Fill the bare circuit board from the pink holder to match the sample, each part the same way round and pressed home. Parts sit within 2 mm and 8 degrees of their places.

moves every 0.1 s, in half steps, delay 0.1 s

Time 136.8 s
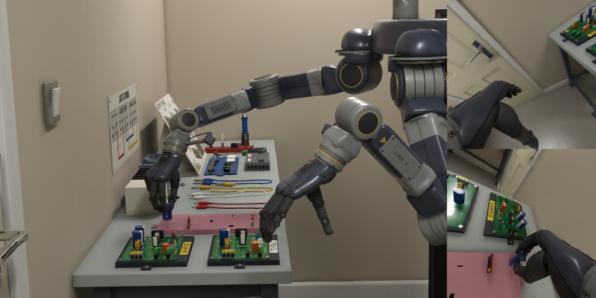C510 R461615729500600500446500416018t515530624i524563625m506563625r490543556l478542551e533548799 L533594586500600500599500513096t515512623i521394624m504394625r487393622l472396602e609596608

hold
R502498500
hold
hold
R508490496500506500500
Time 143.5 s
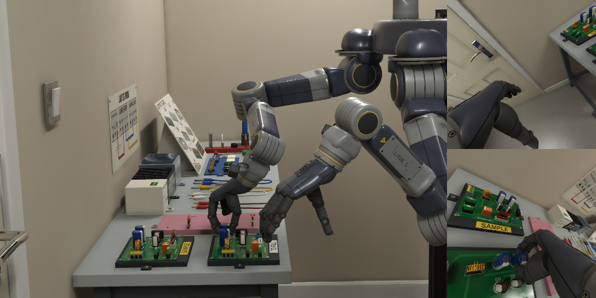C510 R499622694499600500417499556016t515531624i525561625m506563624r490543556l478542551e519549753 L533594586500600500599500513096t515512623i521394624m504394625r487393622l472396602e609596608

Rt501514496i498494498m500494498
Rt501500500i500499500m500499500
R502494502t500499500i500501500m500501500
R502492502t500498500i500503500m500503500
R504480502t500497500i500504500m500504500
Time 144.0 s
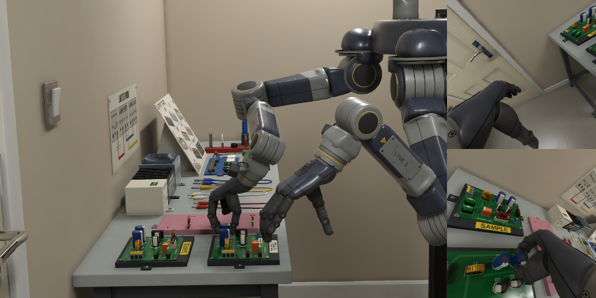C510 R499621694499600500417499556020t515529624i525563625m506565625r490543556l478542551e519549754 L533594586500600500599500513096t515512623i521394624m504394625r487393622l472396602e609596608

R502468504t500495500i500506500m500505500r500499502l500499501
R490464518500492500500t500496500i499504500m500503500r500497503l501497503
R476466536500484500500i499503500r500498506l501499504e496466548
R464478556500476500500r500499504l501499503e502468576
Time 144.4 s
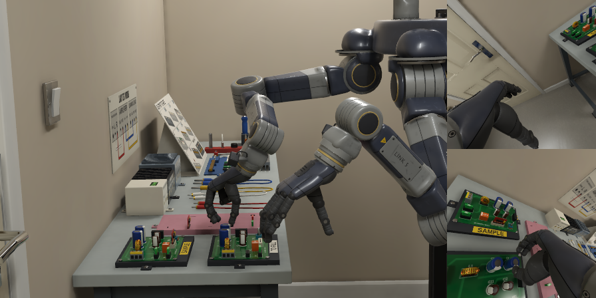C510 R497614696499600500415499552030t515524624i524569625m506569625r490541558l478540553e518546756 L533594586500600500599500513096t515512623i521394624m504394625r487393622l472396602e609596609

R454492574500468500500l501500505e511474598
R448498580500464500500r500500502e519470602
R446498580500464500500r500500502l500500504e527470600
R450500578500464500500r500500502l500500502e534478590
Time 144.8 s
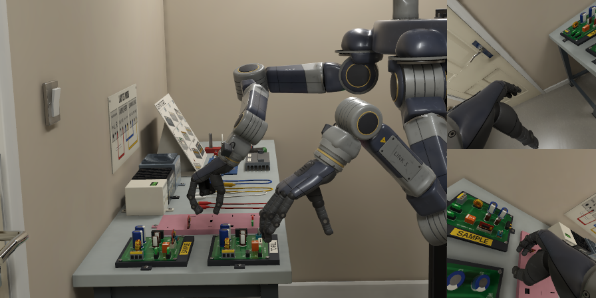C510 R485613714500600500404499527031t515524624i524569625m506569625r490540563l479539558e522538781 L533594586500600500599500513096t515512623i521394624m504394625r487393622l472396602e609596608

R454506572500466500500r500500502e536486578
R462518558498474500500r500500502e530498556
R472530544498482500500r500500502
R486534522500490500500
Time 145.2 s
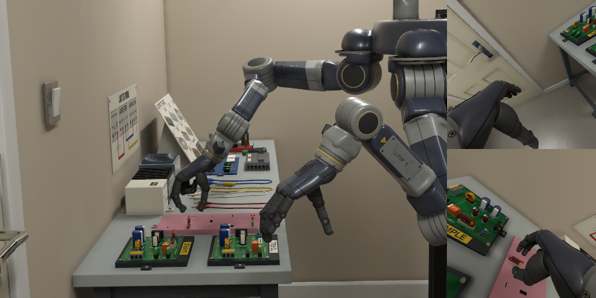C510 R476617727500600500400500506031t515524624i524569625m506569625r490540565l479539560e529537795 L533594586500600500599500513096t515512623i521394624m504394625r487393622l472396602e609596608

R496534506
R502528500
R504518500
hold
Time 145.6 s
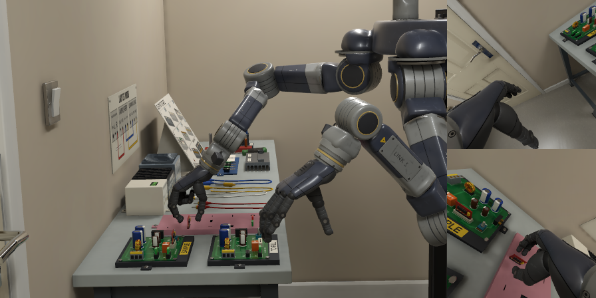C510 R475623728500600500400500505031t515524624i524569625m506569625r490540566l479539560e529540795 L533594586500600500599500513096t515512623i521394624m504394625r487393622l472396602e609596608

R502500500
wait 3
Rt500504500i500496500m500496500
R500500502
Rt500504500i500496500m500496500
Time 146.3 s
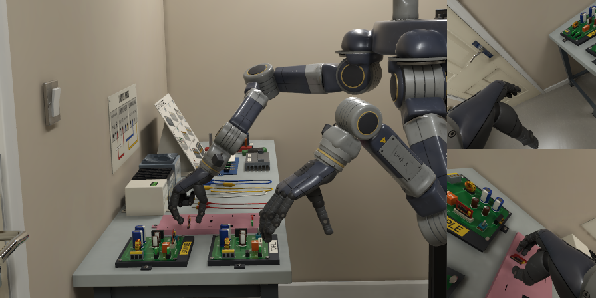C510 R475623728500600500400500505029t515525624i524569625m506568625r490540566l479539560e529541795 L533594586500600500599500513096t515512623i521394624m504394625r487393622l472396602e609596608

Rt500503500i500496500m500495500
Rt500503500i500496500
Rt500503500i500495500m500495500
Rt500503500i500495500m500495500
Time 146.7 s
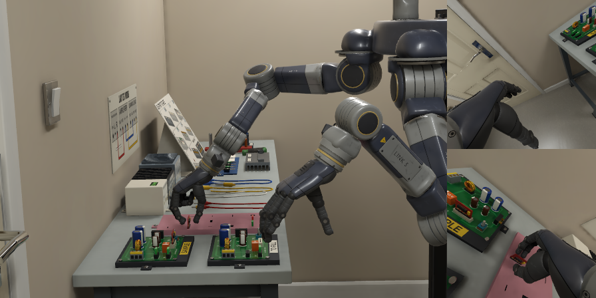C510 R475623728500600500400500505018t515529624i524563625m506562625r490540566l479539560e529541795 L533594586500600500599500513096t515512623i521394624m504394625r487393622l472396602e609596608

Rt500503500i500495500m500495500
Rt500503500i500495500m500495500
Rt500504500i500495500m500495500
Ri500495500m500495500
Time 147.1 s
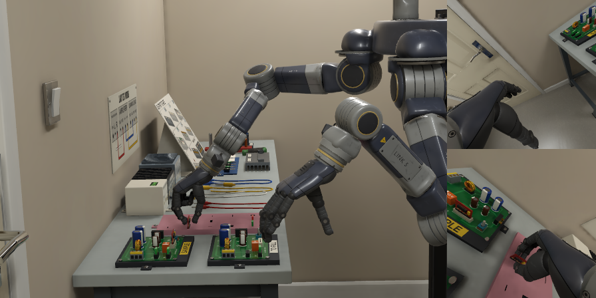C510 R475623728500600500400500505007t515533624i524556625m506555625r490540566l479539560e529541795 L533594586500600500599500513096t515512623i521394624m504394625r487393622l472396602e609596608

Rt500504500i499495500m500496500
Rt500501500i499499500m500499500
Rt500506498i499498498m500498498r500500499l500500499
Rt501510497i499497498m499496497r500500497l501500497
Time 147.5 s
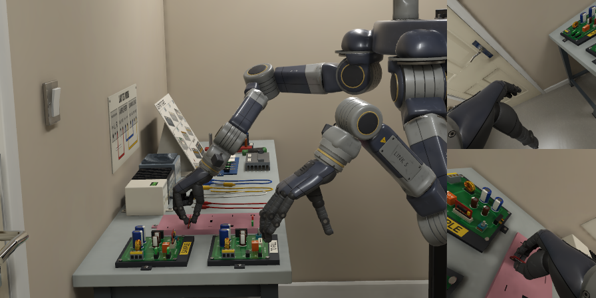C510 R475623728500600500400500505003t515535625i524553626m506553626r490540566l479539560e529541795 L533594586500600500599500513096t515512623i521394624m504394625r487393622l472396602e609596608

Rt501511496i499496498m499495497
R502496502i499495498m499494497r500500497l501501497
R502494502i499494498r500500497
R502490500r500500497l500500498
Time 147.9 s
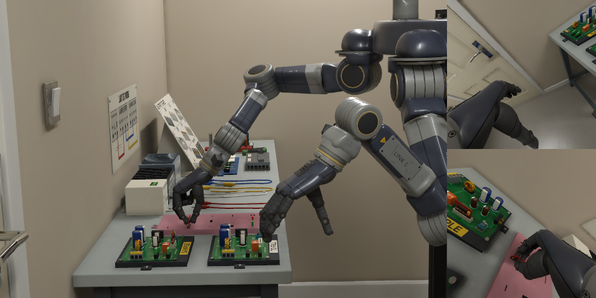C510 R475623728500600500400500505001t515537624i524553625m506553625r490540563l479540556e529541795 L533594586500600500599500513096t515512623i521394624m504394625r487393622l472396602e609596608

R502488500r500500497l500500498
R502486502
R502482502r500501497l500501498e500486502
R502482500e498486498
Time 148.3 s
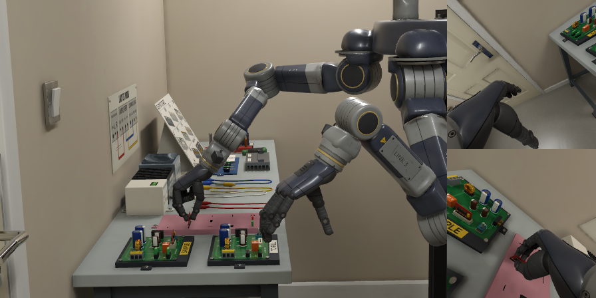C510 R475621728500600500400500505001t515537624i524552625m506552625r490540559l479540554e529540795 L533594586500600500599500513096t515512623i521394624m504394625r487393622l472396602e609596608

R502486500e500488502
R502490502m500495498r499501499l500501498
hold
R502498500
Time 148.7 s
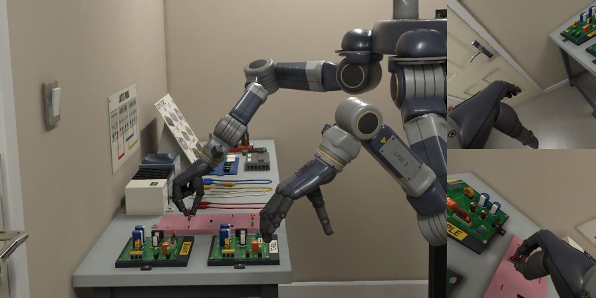C510 R475618728500600500400500505001t515537624i524552625m506552625r490541557l478542551e529537795 L533594586500600500599500513096t515512623i521394624m504394625r487393622l472396602e609596608

Rr500501499
hold
hold
R504482498
R510464494
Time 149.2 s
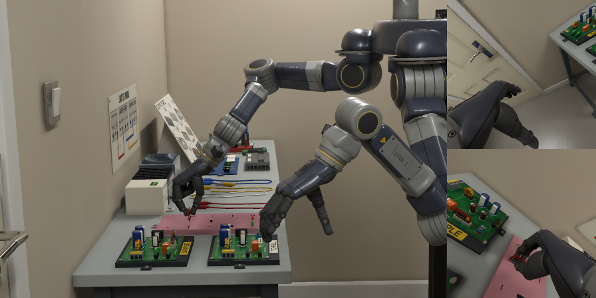C510 R475618728500600500400500505001t515537624i524552625m506552625r490542556l478542551e529537795 L533594586500600500599500513096t515512623i521394624m504394625r487393622l472396602e609596608

R528460476
R546466456e486484476
R562478440e478492462
R572488432502500502500e472500448
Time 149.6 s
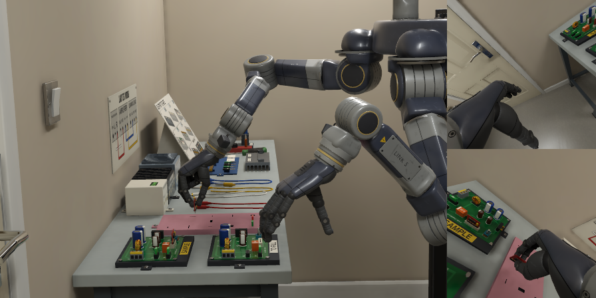C510 R481610722500600500400500505001t515537624i524552625m506552625r490542556l478542551e528533794 L533594586500600500599500513096t515512623i521394624m504394625r487393622l472396602e609596608

R576496426e468508436
R576498424e470516428
R578500426500498500500e474520420
R578502428502498500500e476516416
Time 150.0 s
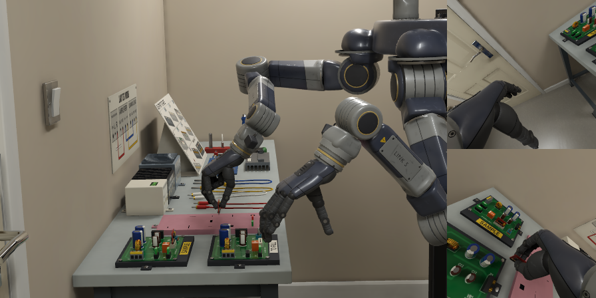C510 R499609704499600501400499505001t515537624i524552625m506552625r490542556l478542551e520536776 L533594586500600500599500513096t515512623i521394624m504394625r487393622l472396602e609596608

R572504430e482520410
R566508434e490524410
R556516446500500502500
R544524460
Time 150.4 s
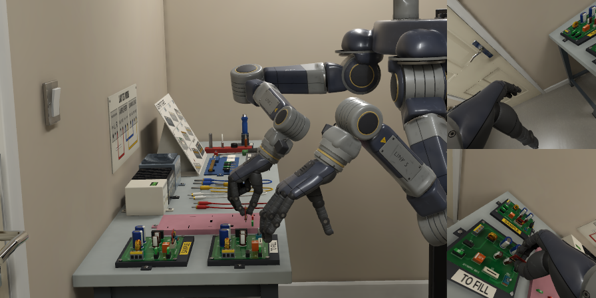C510 R513610690498600502400498504001t515537624i524552625m506552625r490542556l478542551e518539761 L533594586500600500599500513096t515512623i521394624m504394625r487393622l472396602e609596608

R528530478
R512530492
R504524500
R502518502e500504498
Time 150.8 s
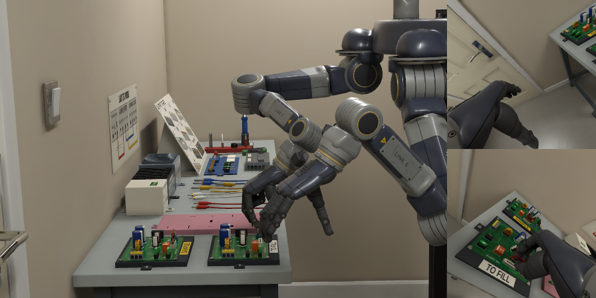C510 R519617684497600502400497504001t515537624i524552625m506552625r490542556l478542551e518546751 L533594586500600500599500513096t515512623i521394624m504394625r487393622l472396602e609596608

hold
hold
Rt500509497m500494496r500501500
R502500502
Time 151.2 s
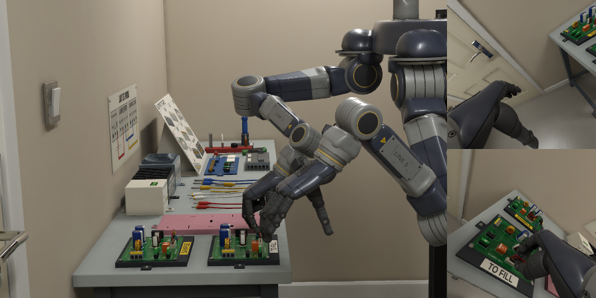C510 R520619684498600502400498504001t515537624i524552625m506552625r490542556l478542551e518546751 L533594586500600500599500513096t515512623i521394624m504394625r487393622l472396602e609596608

hold
hold
hold
R500500504
R500502504
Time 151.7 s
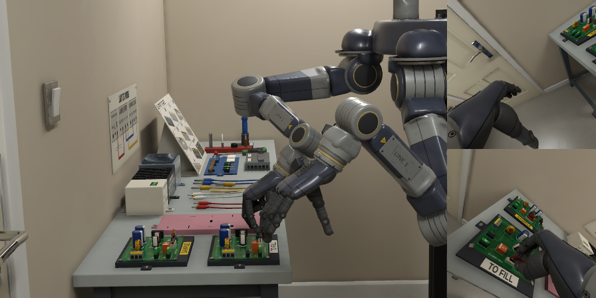C510 R520619684498600502400498504001t515536624i524552625m506552624r490543556l478542551e518546751 L533594586500600500599500513096t515512623i521394624m504394625r487393622l472396602e609596608

R502504504
R502506502
R502506502t500510497m499495498
R502506502
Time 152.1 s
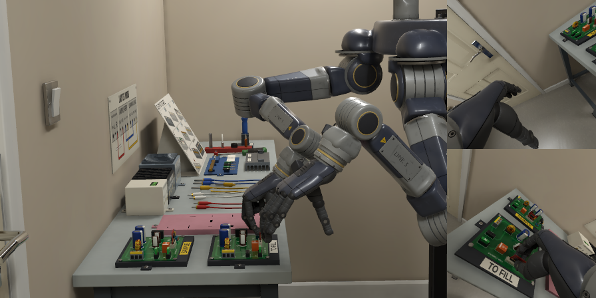C510 R519620684498600502400498504001t515536624i524552625m506552624r490543556l478542551e518546751 L533594586500600500599500513096t515512623i521394624m504394625r487393622l472396602e609596608

hold
hold
hold
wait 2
R502506502t502518494i498492497m500491496r500500501l500500501
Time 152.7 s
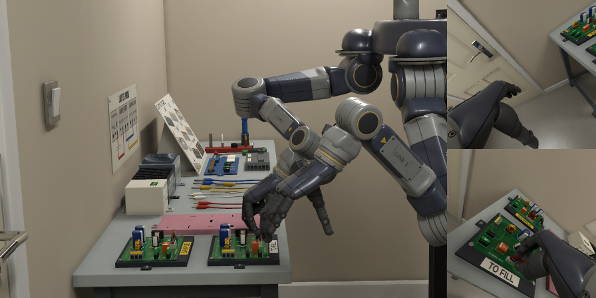C510 R519620684497600502400497504001t515536624i524552625m506552625r490543556l478542551e518547751 L533594586500600500599500513096t515512623i521394624m504394625r487393622l472396602e609596608

R502510504t503528488i496487494m499487493
R502516504t503529486i496486493m499486492
R502522506500500498500t503529486i496485493m497486492r500500499
R502524508
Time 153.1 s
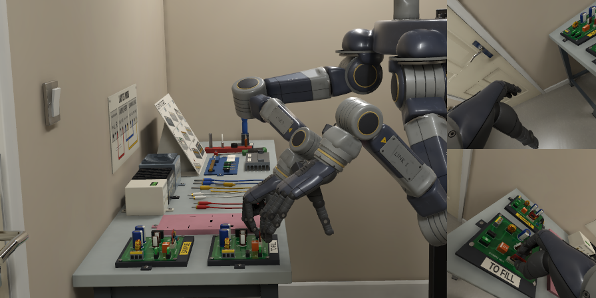C510 R519621684497600501400497504000t515538623i522552625m508551624r490543557l478542552e519548751 L533594586500600500599500513096t515512623i521394624m504394625r487393622l472396602e609596608

R502522506l500500499
R504522506
hold
R504514506
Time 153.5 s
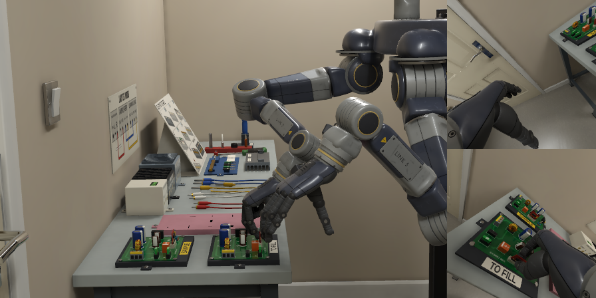C510 R519623684497600501400497504000t514537624i517550624m506550623r490543556l478542551e519549751 L533594586500600500599500513096t515512623i521394624m504394625r487393622l472396602e609596608

R506504506
R506500506
R506496504
hold
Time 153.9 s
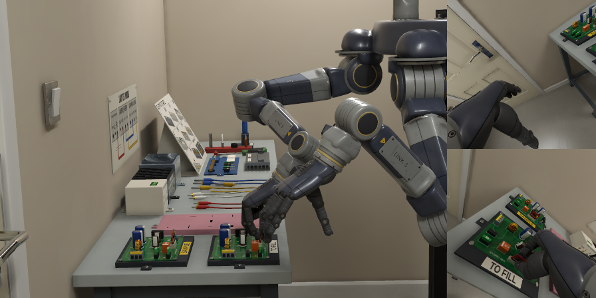C510 R519623684498600501400498504000t515537624i517550624m507550623r490543556l478542551e519549751 L533594586500600500599500513096t515512623i521394624m504394625r487393622l472396602e609596608

hold
hold
hold
hold
R502498502500500500500
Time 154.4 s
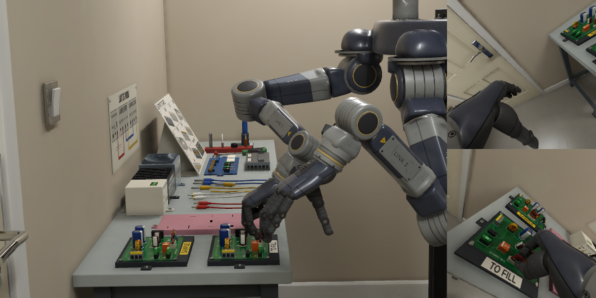C510 R519623684498600502400498504000t515537624i517550624m507550623r490543556l478542551e519549751 L533594586500600500599500513096t515512623i521394624m504394625r487393622l472396602e609596608

hold
hold
hold
R502498502
hold
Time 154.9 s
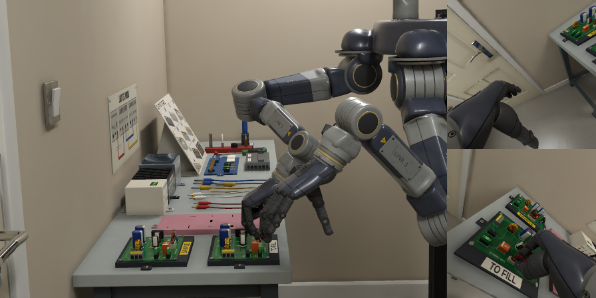C510 R519623684498600502400498504000t515537624i517550624m507550623r490543556l478542551e519549751 L533594586500600500599500513096t515512623i521394624m504394625r487393622l472396602e609596608

hold
hold
hold
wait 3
Rt503525490m499490495
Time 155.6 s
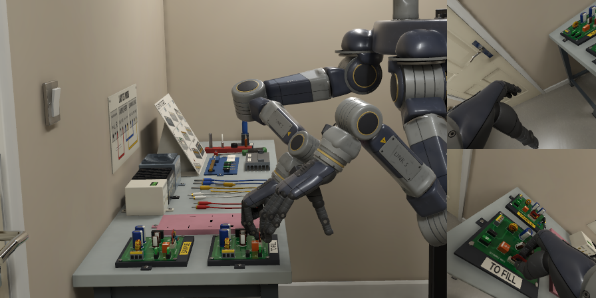C510 R519623684498600502400498504000t515537624i517550624m507550623r490543556l478542551e519549751 L533594586500600500599500513096t515512623i521394624m504394625r487393622l472396602e609596608

R504498504t501510497i502495498m499496498
R508496504t500499500i500501500m499501500
Rt500499499i500503500m499502500
Rt500498500i499503500m500502500
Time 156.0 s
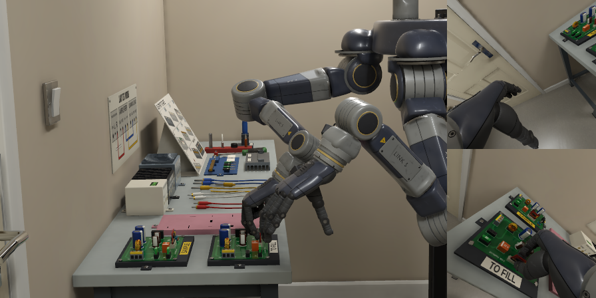C510 R519623684498600502400498504003t515534624i518551624m507552624r490543556l478542551e519549751 L533594586500600500599500513096t515512623i521394624m504394625r487393622l472396602e609596608

Rt500498500i499503500m500502500
Ri499504500m500504500r500499502l500499501
R502498502t500501500i502505501m500505501r500497503l501497503
R502496502t500501500i503505501r500498506l500499504
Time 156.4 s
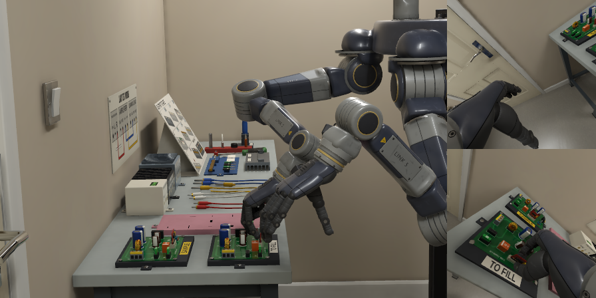C510 R520623685498600502400498504008t515533624i518554624m507556624r490542557l478541551e519549751 L533594586500600500599500513096t515512623i521394624m504394625r487393622l472396602e609596608

R500484502i503504501m500502501r500499504l501499503
R500470504i503503500m500501500l501500505
R500464522r500500502
R500466544i502501500l500500504e496474544
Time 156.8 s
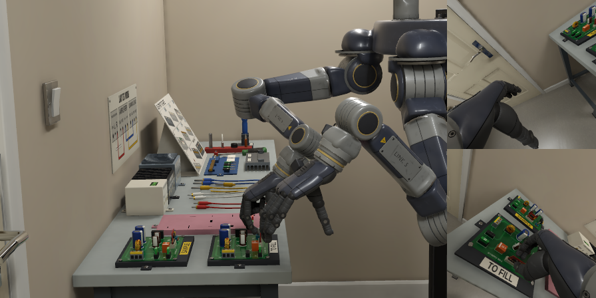C510 R519617686498600502400498504011t515533624i522559625m507559625r490540562l479539558e518546754 L533594586500600500599500513096t515512623i521394624m504394625r487393622l472396602e609596608

R498478572498500498500r500500502l500500502e500472574
R495492594r500500502e507478598
R493498604r500500502e517480608
R495500602500500498500r500500502e525472606
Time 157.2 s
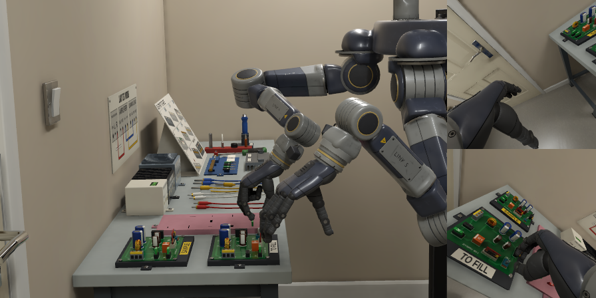C510 R518615702499600501400499504011t515533624i524560625m507559625r490540565l478539560e519542768 L533594586500600500599500513096t515512623i521394624m504394625r487393622l472396602e609596608

R498502592e531472596
R498504580500502498500e536480582
R496512562e530484564
R498520546
